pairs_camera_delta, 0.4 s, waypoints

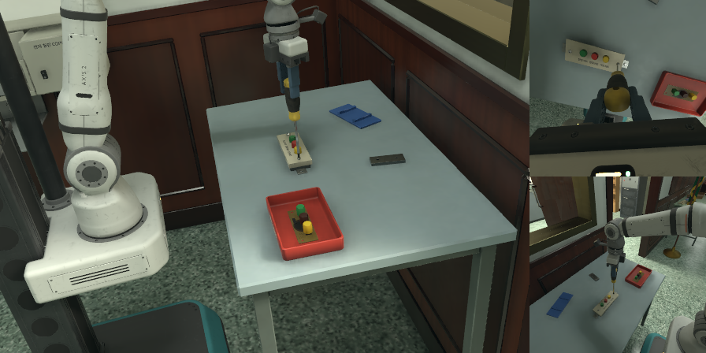R 56 -194 1183, 12 85 52, 48 40 -78, 31. Base. Camera 1414, -12 -85 -51

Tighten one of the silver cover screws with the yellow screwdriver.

position x=+3 y=-3 z=-4 rotation rx=-4.6 ry=-29.4 rz=-17.9 grip=-9
